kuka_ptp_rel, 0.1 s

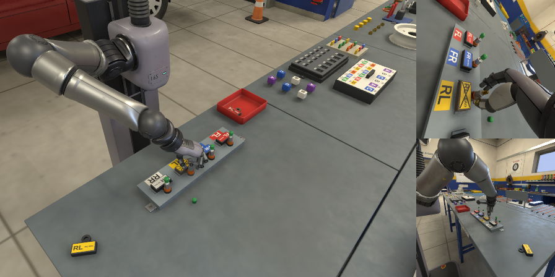R joints 148 54 18 118 133 27 146, 451 -158 905, 0 0 -100, 58 81 0, 24, tips 13 21 104, 20 58 105, 5 58 105, -8 34 55. Torso joints 714. Base. Camera 852 -548 1524, -49 55 -68, 72 69 4

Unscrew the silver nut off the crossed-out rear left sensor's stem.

GRIP(19.0)
SET_thumb({thumb_x -0.1, thumb_y 4.2, thumb_z 0.0})
SET_index({index_x 0.1, index_y -3.2, index_z -0.2})
SET_middle({middle_x 0.0, middle_y -3.6, middle_z 0.0})
